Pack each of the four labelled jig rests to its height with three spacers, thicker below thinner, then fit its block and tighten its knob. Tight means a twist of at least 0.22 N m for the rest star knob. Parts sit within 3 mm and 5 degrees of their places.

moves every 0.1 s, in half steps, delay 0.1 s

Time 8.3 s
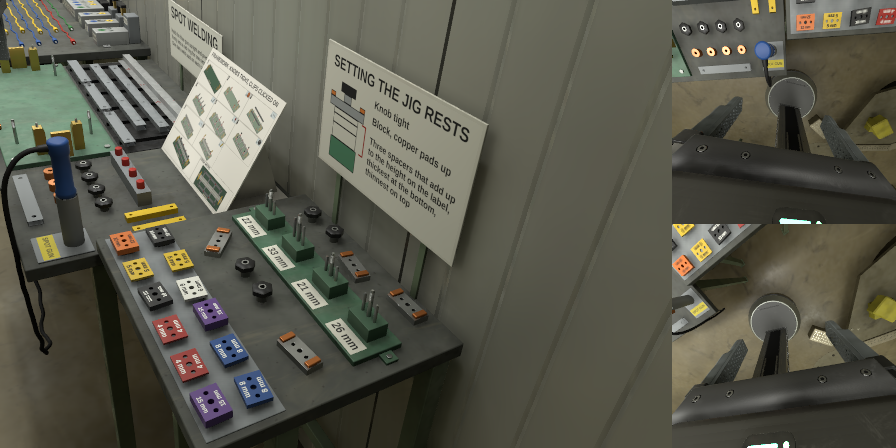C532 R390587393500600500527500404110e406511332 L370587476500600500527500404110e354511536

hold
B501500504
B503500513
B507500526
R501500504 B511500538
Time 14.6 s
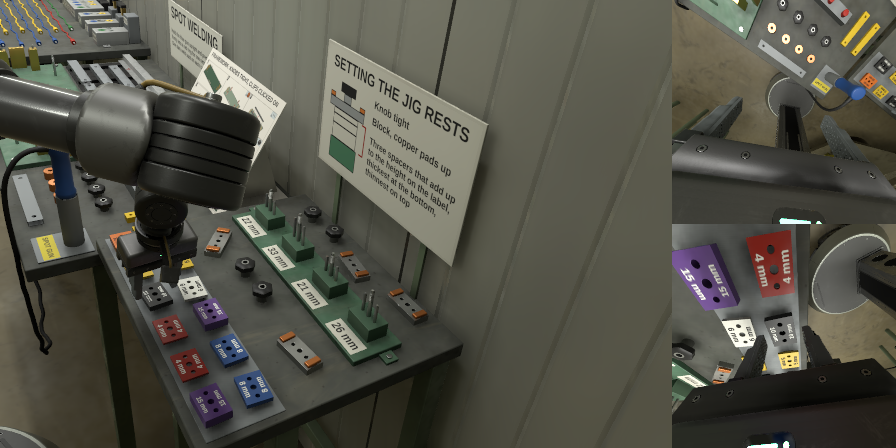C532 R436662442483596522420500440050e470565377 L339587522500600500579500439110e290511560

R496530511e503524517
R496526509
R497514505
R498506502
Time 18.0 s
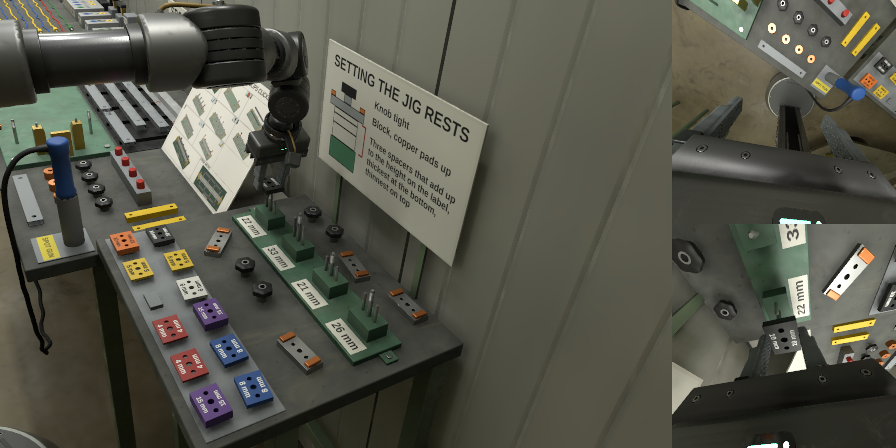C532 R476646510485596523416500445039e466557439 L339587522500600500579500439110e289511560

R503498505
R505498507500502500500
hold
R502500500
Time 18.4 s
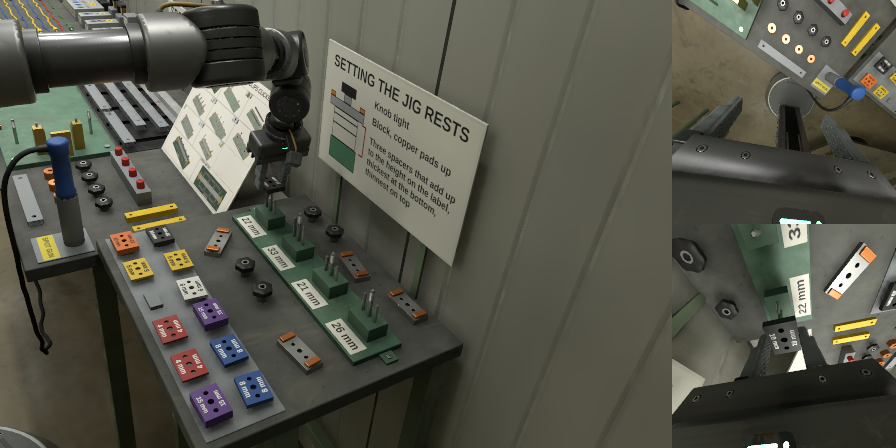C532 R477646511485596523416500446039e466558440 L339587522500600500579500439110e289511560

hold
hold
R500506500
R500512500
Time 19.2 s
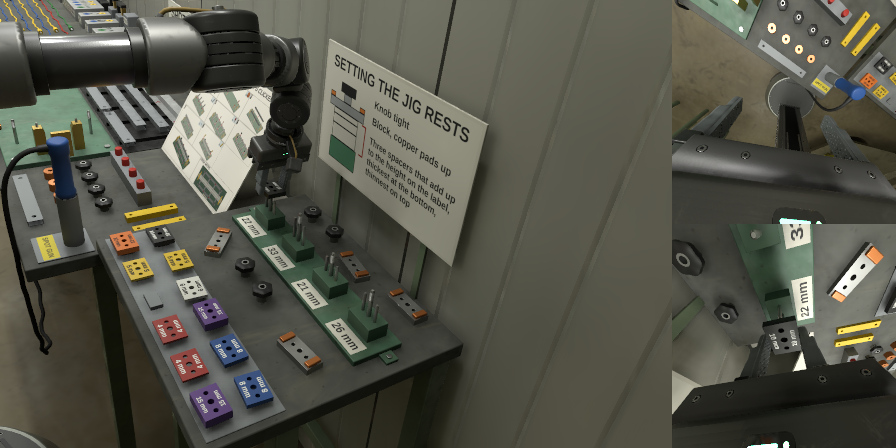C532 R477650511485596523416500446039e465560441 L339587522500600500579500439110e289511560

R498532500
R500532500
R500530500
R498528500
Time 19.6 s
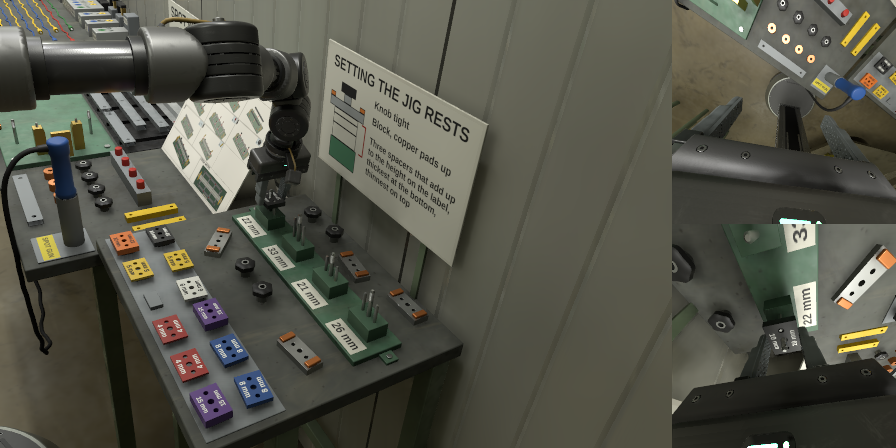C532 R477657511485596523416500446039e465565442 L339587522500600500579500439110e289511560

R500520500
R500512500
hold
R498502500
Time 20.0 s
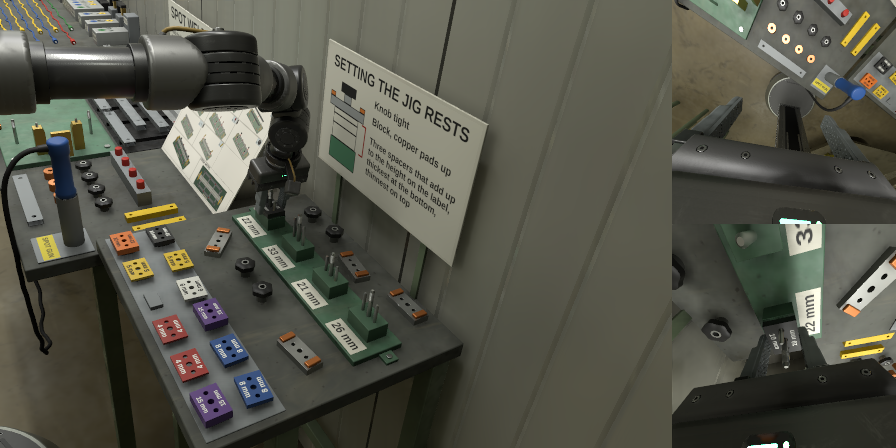C532 R477660511485596524416500446039e465567442 L339587522500600500579500439110e289511560

hold
hold
R500500500
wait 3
R500500500500500500515
R500500500500500500511
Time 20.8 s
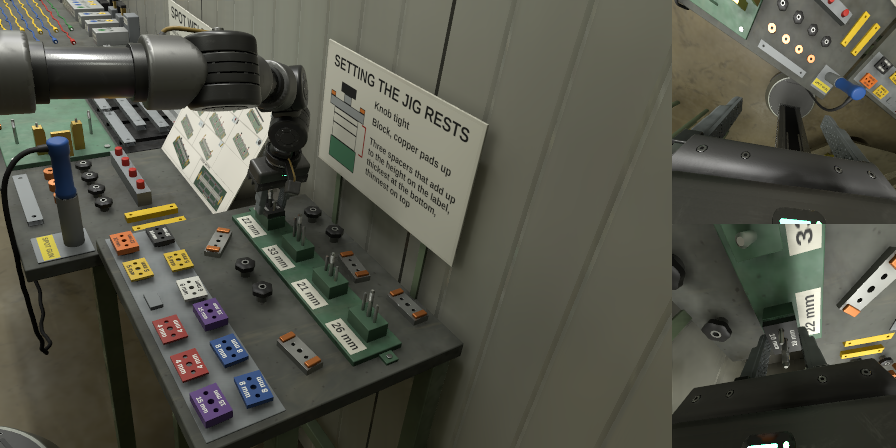C532 R477660511485596523416500446039e465567442 L339587522500600500579500439110e289511560

hold
hold
hold
hold
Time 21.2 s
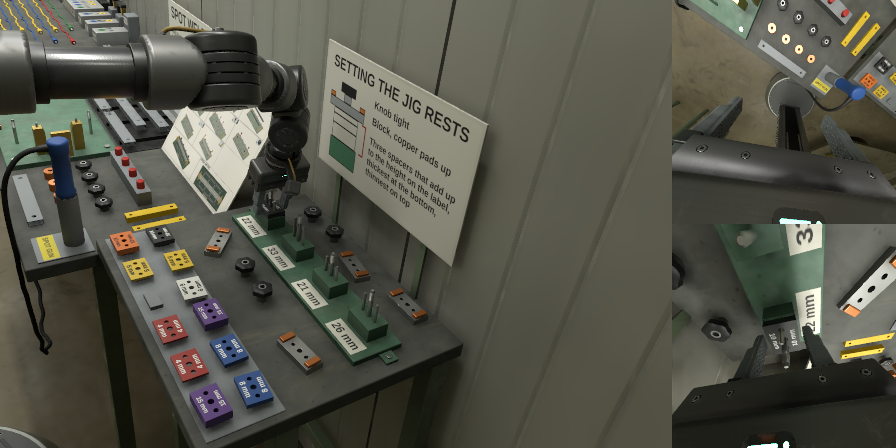C532 R477660511485596523416500446050e465567442 L339587522500600500579500439110e289511560

R500492498
R503476495
R507456485500508500500
R510434469498524500500
R511432447496548497500
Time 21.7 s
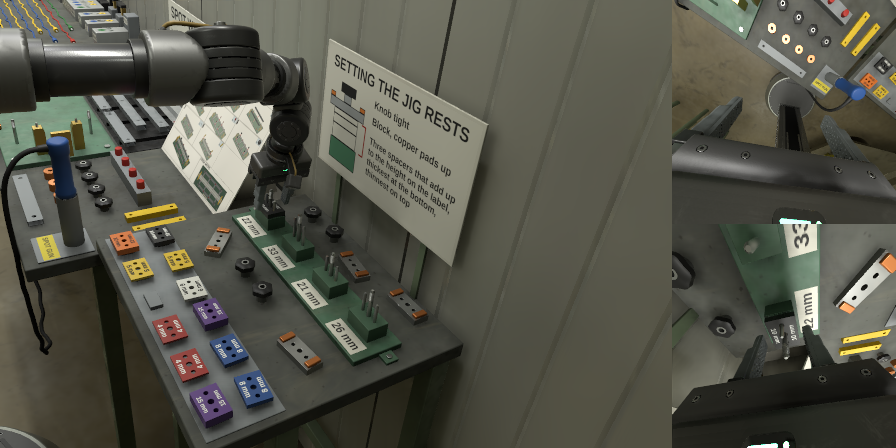C532 R479651508487596524412500453050e467561436 L339587522500600500579500439110e289511560

R504458419492576498500
R500488398490594500500
R498510389490602500500
R494520389491604502500e510512420
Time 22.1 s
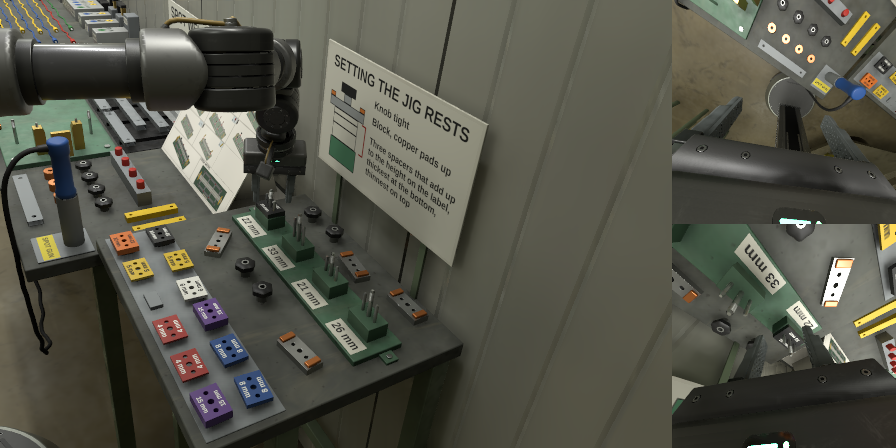C532 R480646490502598522400500508050e473560415 L339587522500600500579500439110e289511560

R492522390491604504500e508510432
R489524392493602507500e504510442 Le502500500
R488524389492604509500
R488522389494604509500
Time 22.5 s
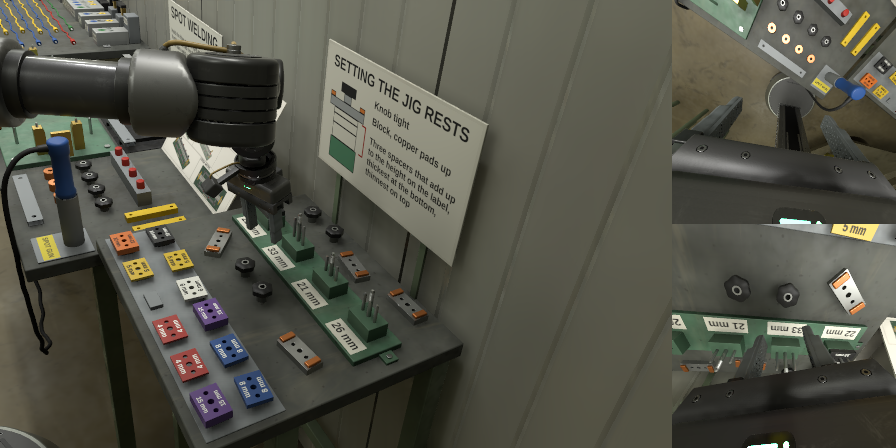C532 R478651466512599510436500576050e474562400 L338587522500600500579500439110e290511560

R488522389496604509500
R486524389498604512500
R487522393500602510500
R486522391500604510500
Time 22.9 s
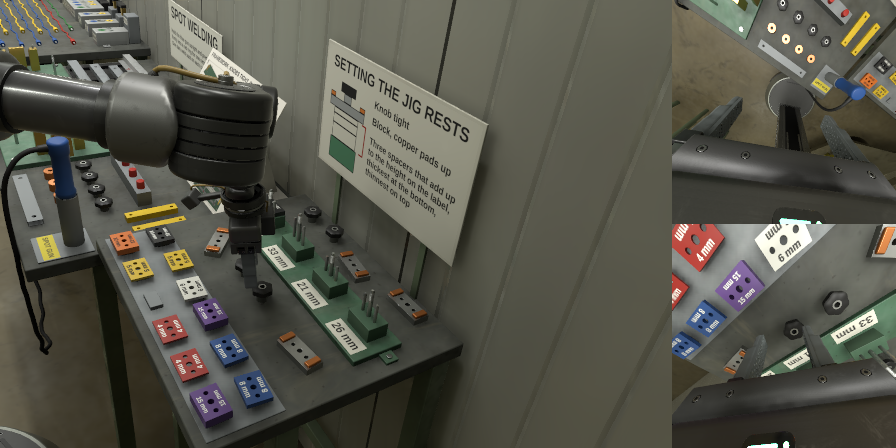C532 R475657438507600499519499598050e472566383 L339587522500600500579500439110e290511560

R485522393502604509500
R487520405505592507500
R490514429505570505500
R493508454503546505500
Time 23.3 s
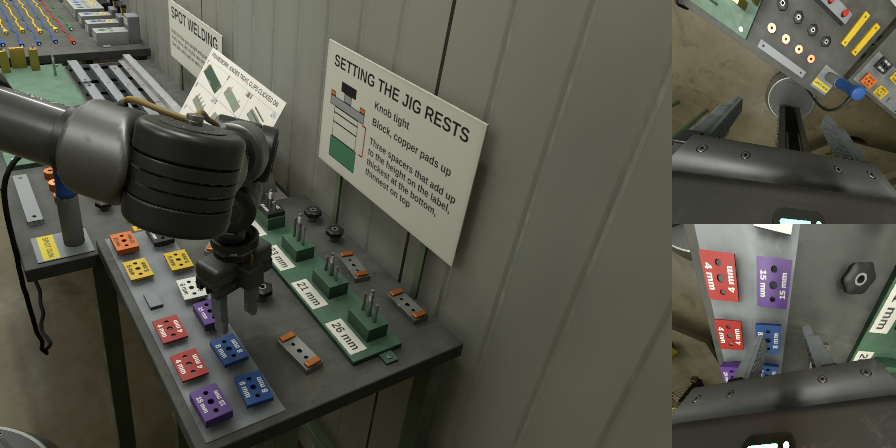C532 R472661418501600500576499564050e465567364 L339587522500600500579500439110e290511560

R498504481502520502500
R500500498500504500500
hold
hold
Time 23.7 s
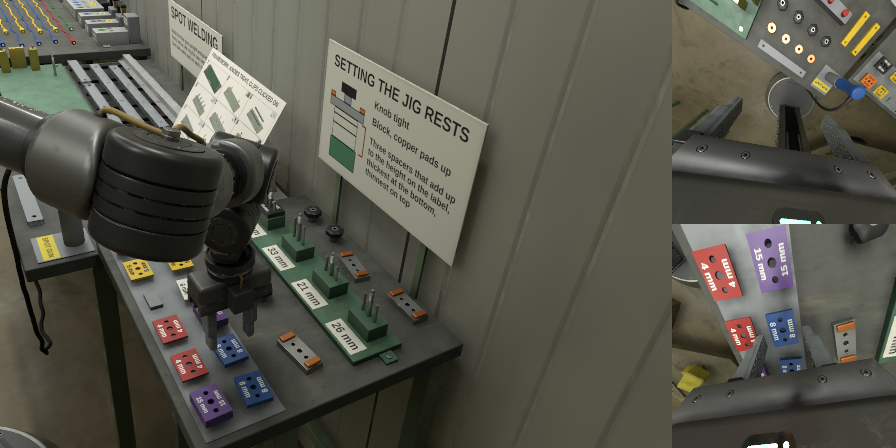C532 R472661415500600500582500557050e464567361 L339587522500600500579500439110e290511560

R498518500500500500500
R498536498
R498534498
R498522500
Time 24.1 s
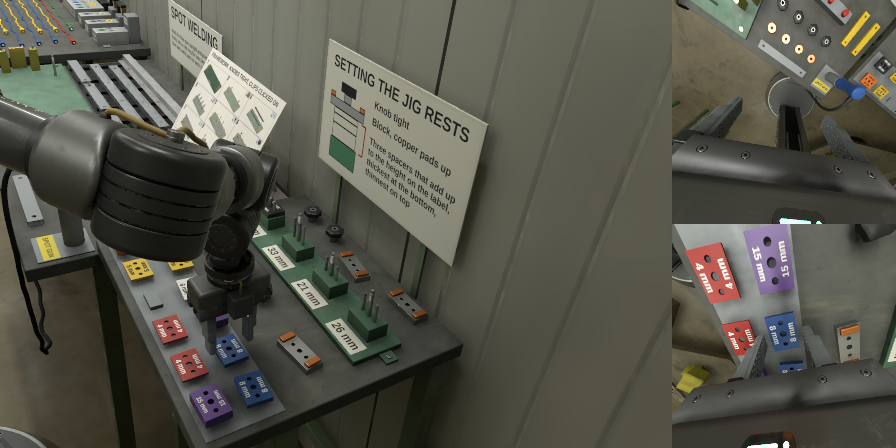C532 R471666415500600500582500557050e465568362 L339587522500600500579500439110e290511560

R500510502
R500502500
hold
R498500500500502500478
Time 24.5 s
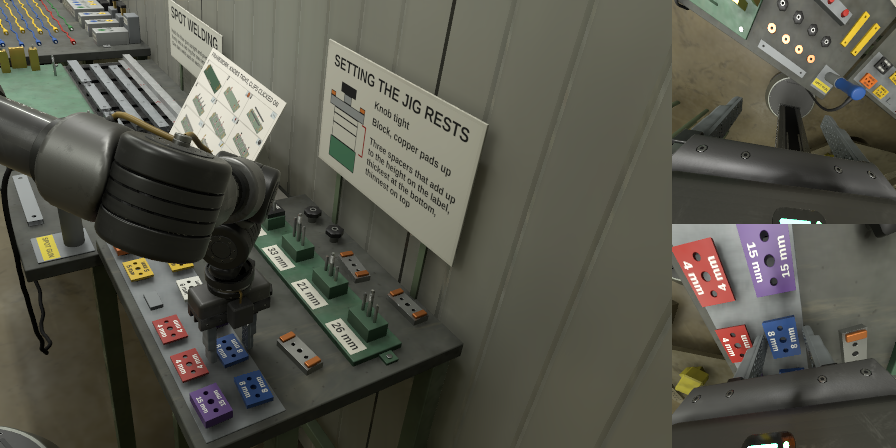C532 R471668415500600500582500557050e465569363 L339587522500600500579500439110e290511560

hold
hold
hold
R500498500
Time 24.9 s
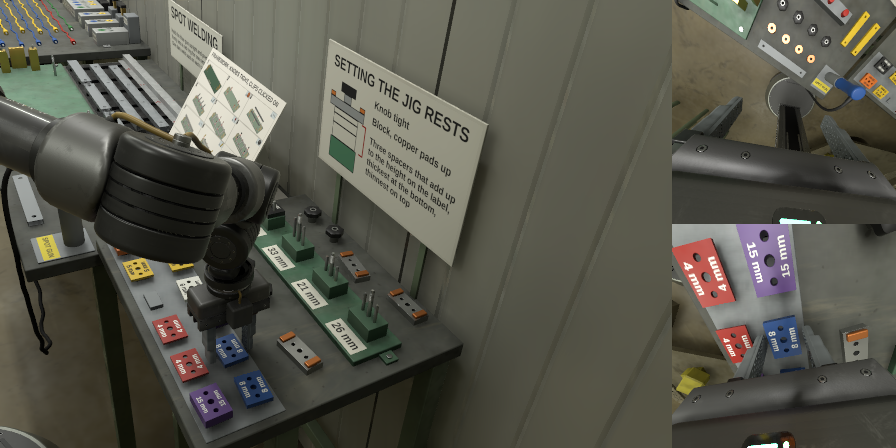C532 R471668415500600500583500556050e465569363 L339587522500600500579500439110e290511560

hold
hold
R500500500
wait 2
R501482506
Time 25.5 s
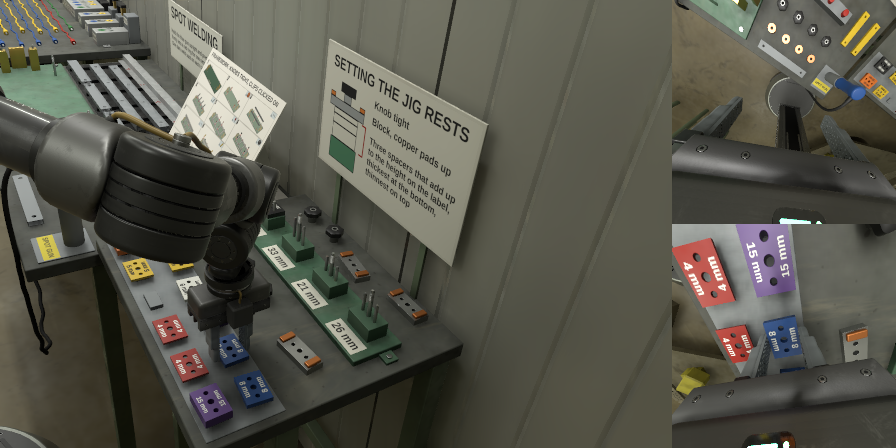C532 R471668415500600500583500556039e465569363 L339587522500600500579500439110e290511560

R500464518e506486509
R502456549e518484540
R504454580
R505462597
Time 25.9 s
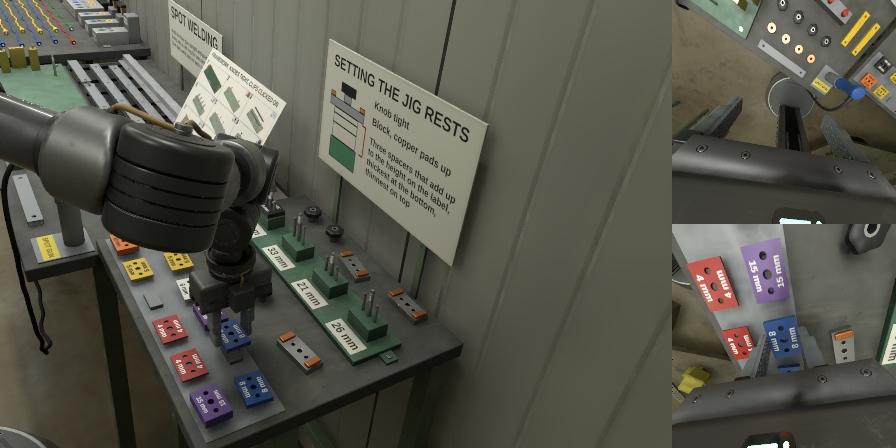C532 R472661423500600501583499556039e468566370 L339587522500600500579500439110e289511560

R505474603
R507480604
R508480602500502500500e518480602
R505478603e511472604
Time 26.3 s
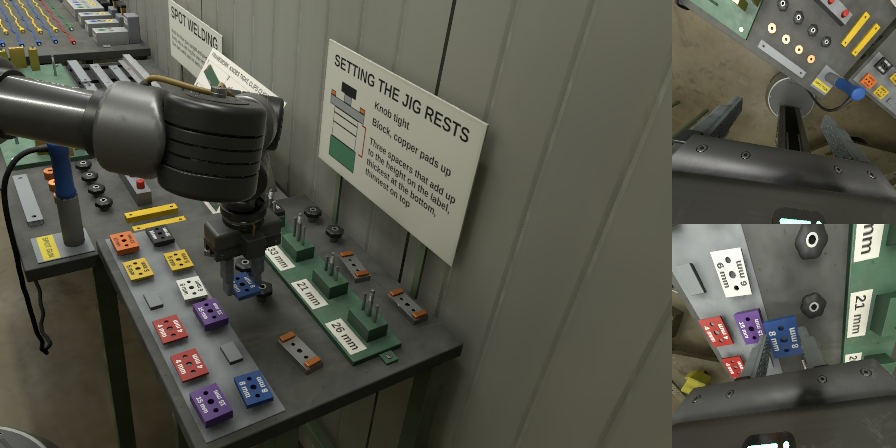C532 R473655445500600500583500556039e473564392 L339587522500600500579500439110e290511560

R505476603e503464605
R505478605e497470604
R505478603e492478598
R506480601e484476601
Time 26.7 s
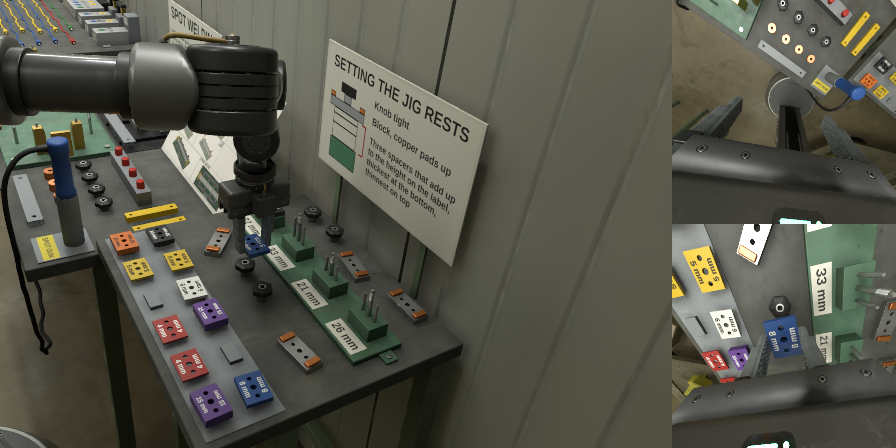C532 R474650468500600500583501556039e473558415 L339587522500600500579500439110e290510560

R508480602500502498500e478476600
R507478604e472486598
R505478605e465494599
R505484603e456498603
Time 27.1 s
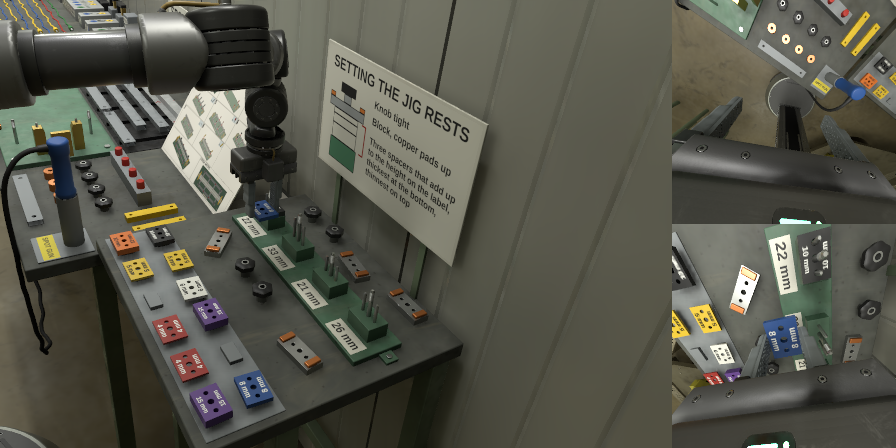C532 R476645494500600500584500555039e466554438 L339587522500600500579500439110e290511560

R505492597e448506604
R504508572e458512577
R504520542502502500500
R503514517
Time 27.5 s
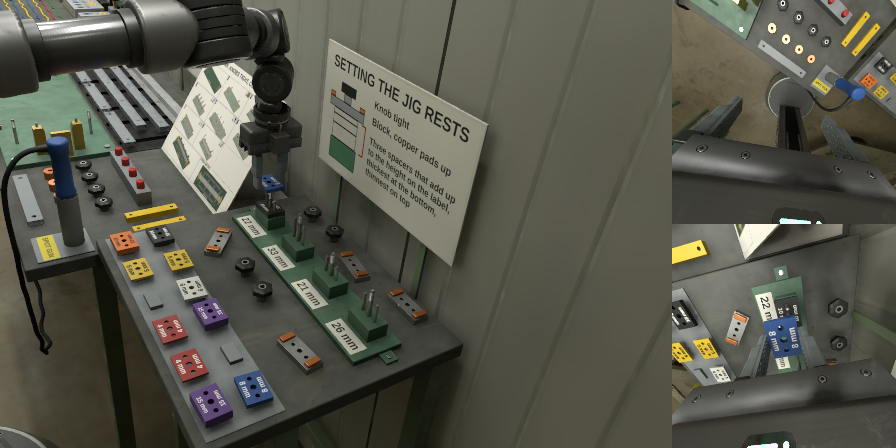C532 R477646510500600500584500554039e457557456 L338587522500600500579500439110e289511560

hold
R500500498
hold
hold
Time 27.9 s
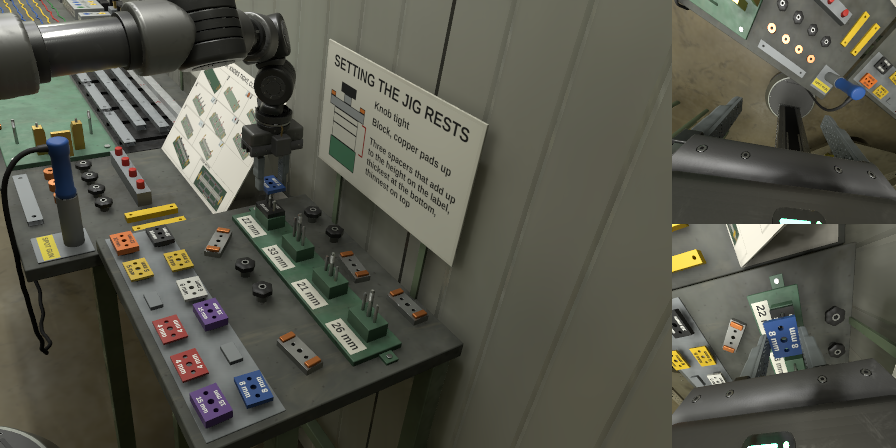C532 R477647511500600500584500554039e456557456 L339587522500600500579500439110e289511560

R500504498
R503510496
R503514496
R500516498
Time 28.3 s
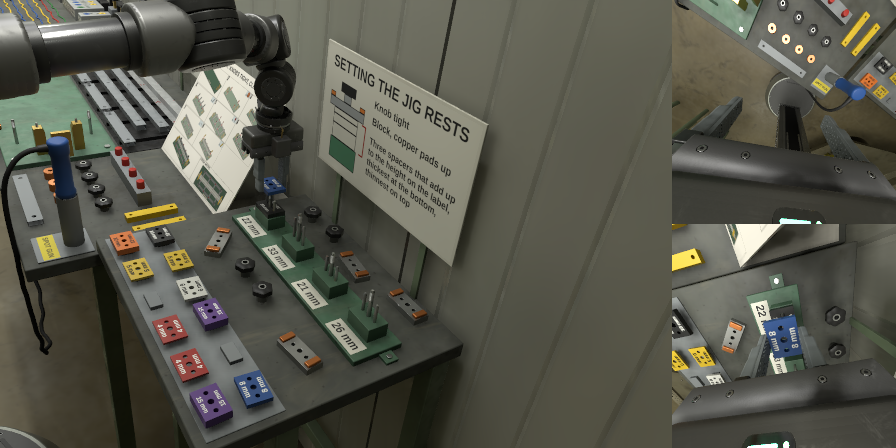C532 R478649510500600500584500554039e457559456 L339587522500600500579500439110e289511560

R500522500
R500530500
R500534500
R500534500
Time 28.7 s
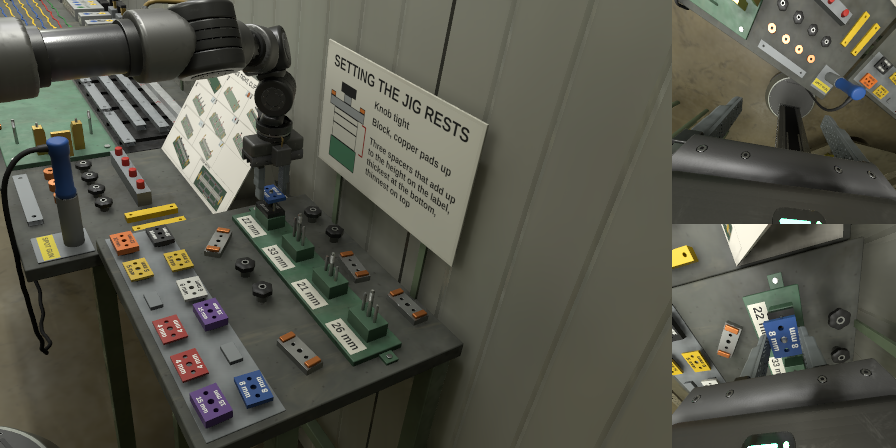C532 R478654510500600500584500554039e456563457 L339587522500600500579500439110e289511560

R500524500
R500512500
hold
hold
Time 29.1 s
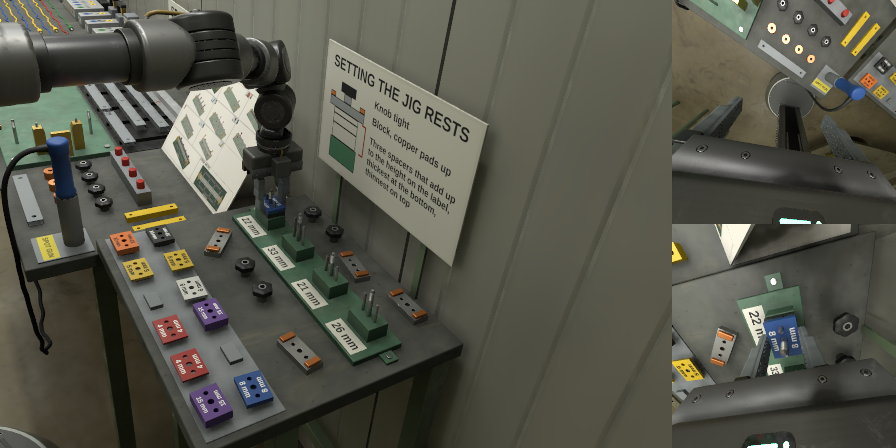C532 R478658511500600500584500554039e455565458 L339587522500600500579500439110e289511560

hold
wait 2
R500500500500500500515
R500500500500500500511
hold
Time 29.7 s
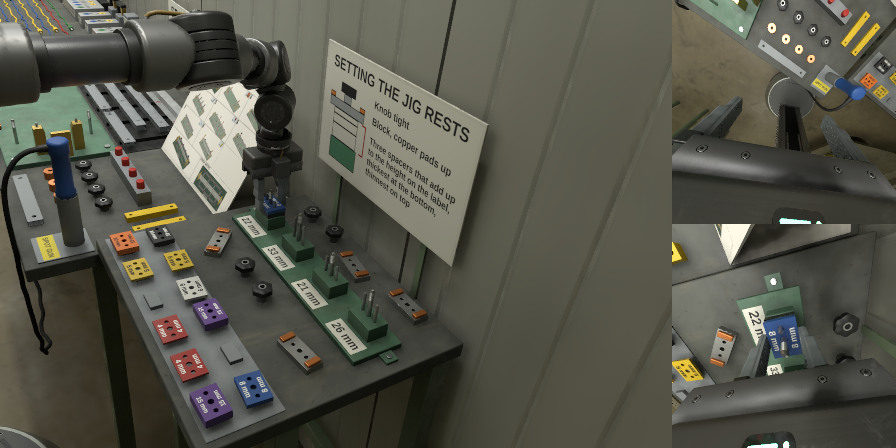C532 R478658511500600500584500554054e455565458 L339587522500600500579500439110e289511560

hold
hold
hold
R498488498
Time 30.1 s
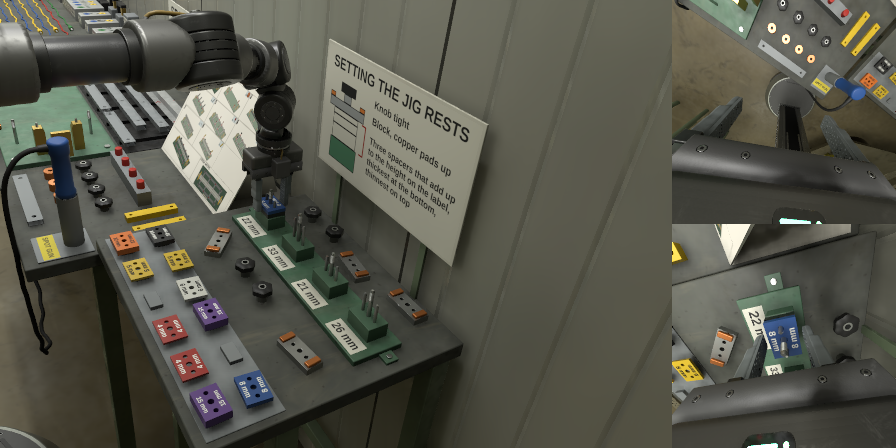C532 R478658510500600500584500554050e455565458 L339587522500600500579500439110e289511560

R498468498
R499444496
R495426485
R486436460
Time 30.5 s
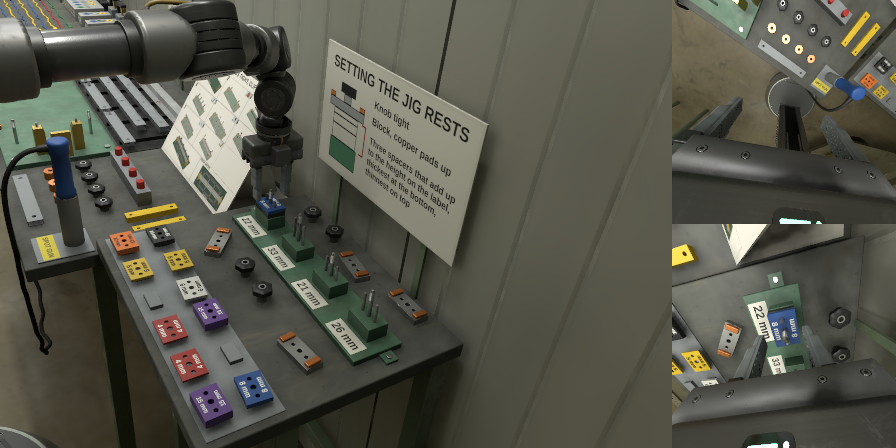C532 R477648509500600500584500554050e458558454 L339587522500600500579500439110e289511560

R474468427
R466498405e546484403
R464516397
R462526394
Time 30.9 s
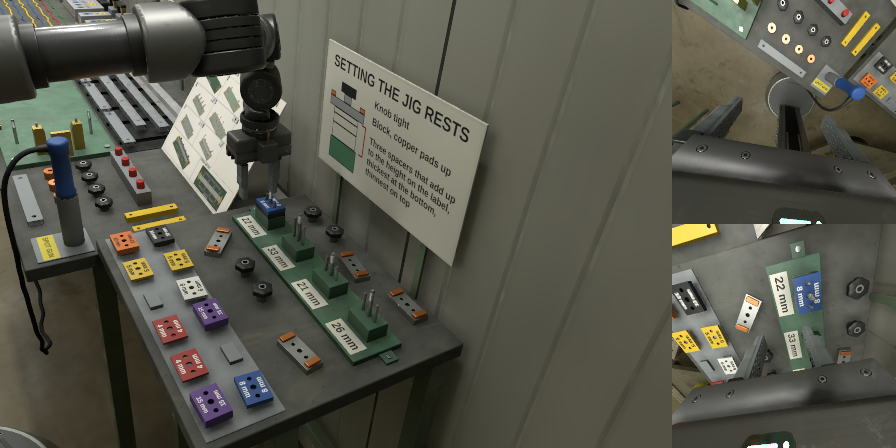C532 R469646488500600501584499554050e468554434 L339587522500600500579500439110e289511560

R462528396
R464526399
R462528398
R462528398e508512420
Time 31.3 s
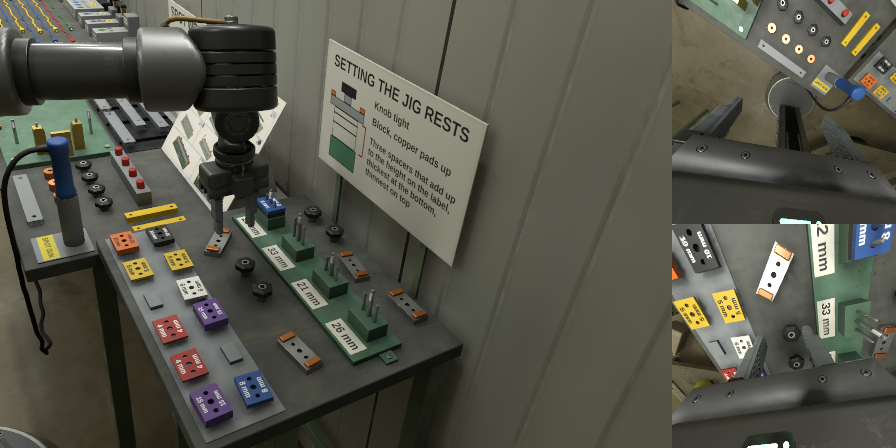C532 R462651468500600501584499554050e473558413 L339587522500600500579500439110e289511560

R464526399
R464526399
R464526399
R464526399
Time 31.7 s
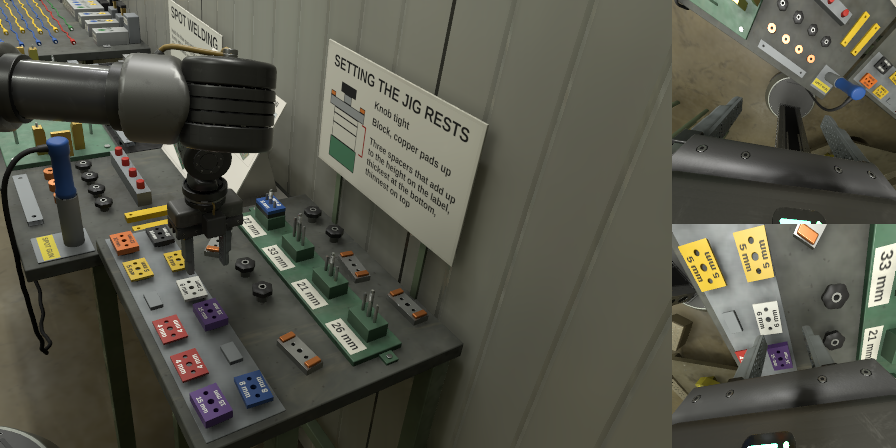C532 R454657445500600501584500554050e473562394 L339587522500600500579500439110e289511560

R464526399
R467524412498500500500e486514430
R476518436e490506447
R485510462
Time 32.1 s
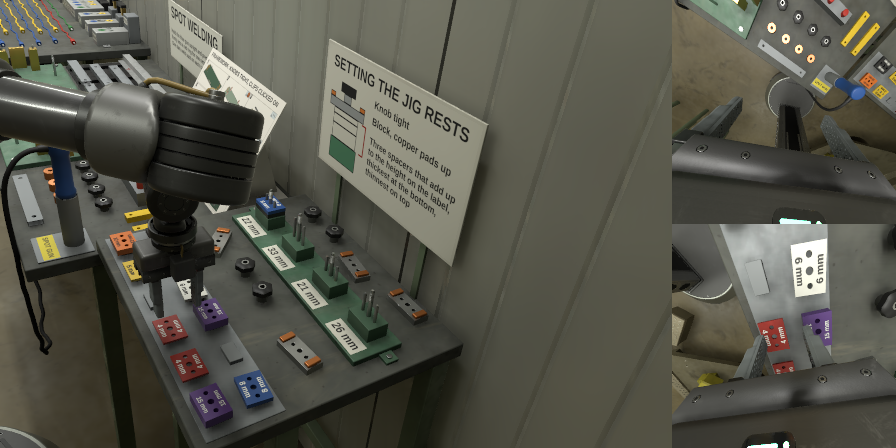C532 R448662427500600500584500554050e470565378 L339587522500600500579500439110e289511560

R493504484
R498500498
hold
hold
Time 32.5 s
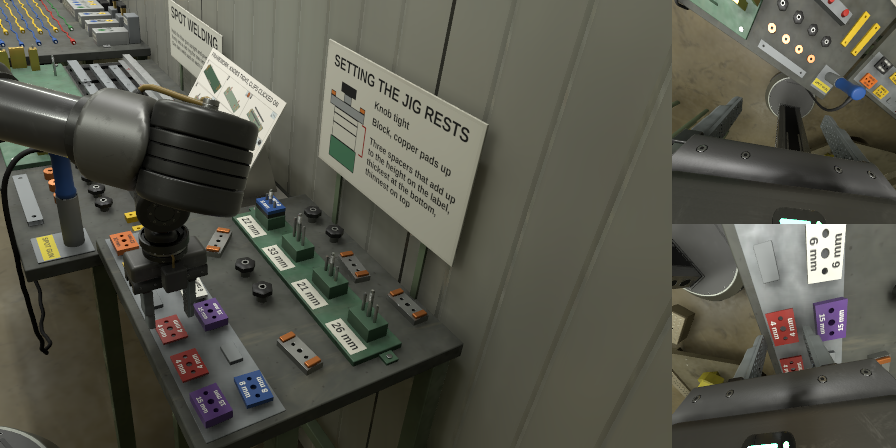C532 R447662425500600500584500554050e470566376 L339587522500600500579500439110e289511560

hold
hold
R502500500
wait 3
R496518499
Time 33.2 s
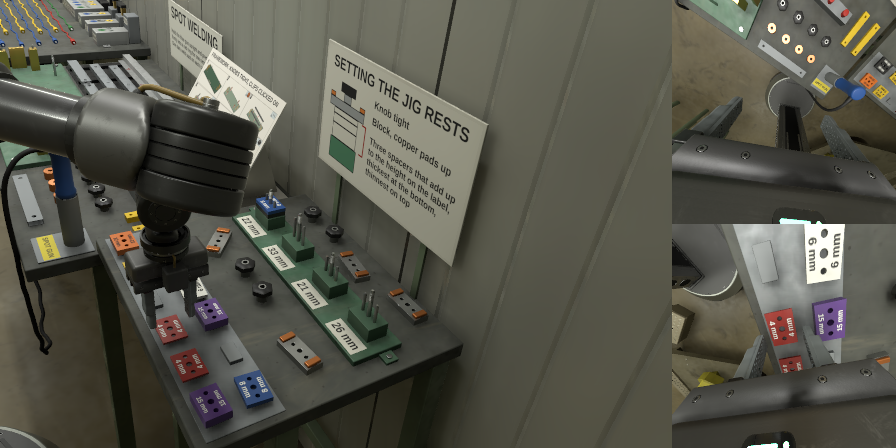C532 R447662425500600500584500554050e470565376 L339587522500600500579500439110e289511560

R496534501
R498530502
R498520500
hold
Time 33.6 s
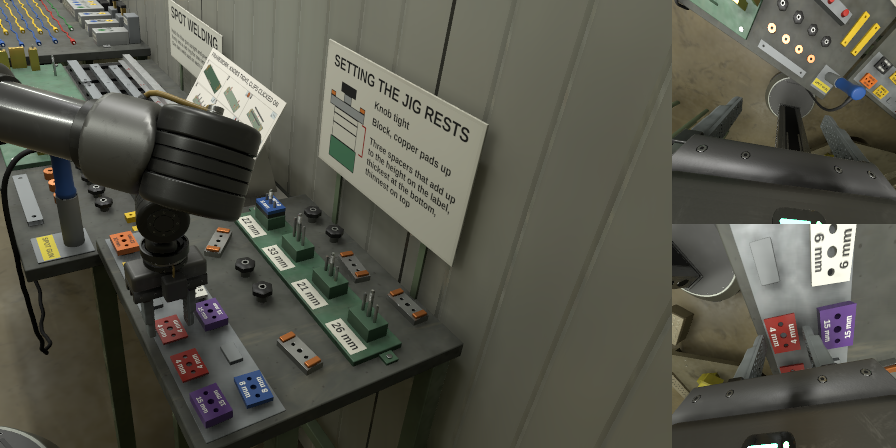C532 R446668425500600500584500554050e470568378 L339587522500600500579500439110e289511560

R500502500
hold
R500500500500500500478
hold
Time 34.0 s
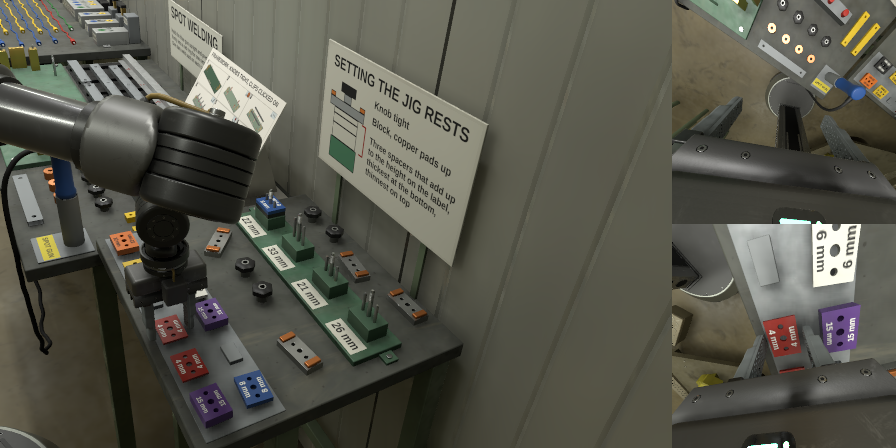C532 R446669425500600500584500554050e470569378 L339587522500600500579500439110e289511560

hold
hold
hold
hold
hold
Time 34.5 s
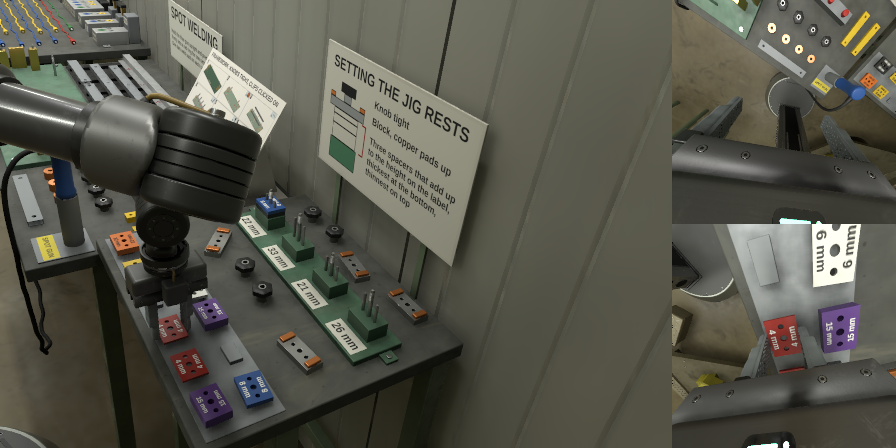C532 R446669425500600500584500554039e470569378 L339587522500600500579500439110e289511560

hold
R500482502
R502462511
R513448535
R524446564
